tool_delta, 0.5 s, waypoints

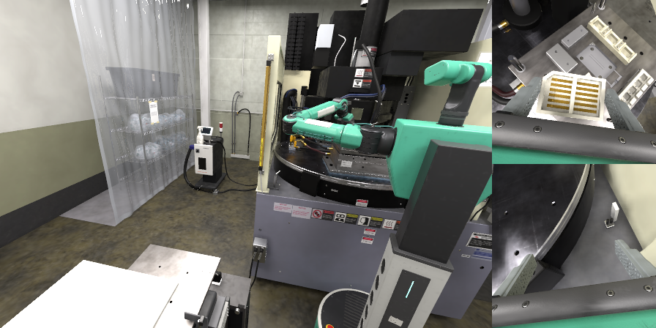R 1246 435 1112, 18 69 70, 94 8 -32, 110. L 707 231 1398, 57 77 28, 45 0 -89, 89. Base. Camera 1544, 2 35 94, 100 -5 0

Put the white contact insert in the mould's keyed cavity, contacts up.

R500500500 L545551593463500546490 B500500500
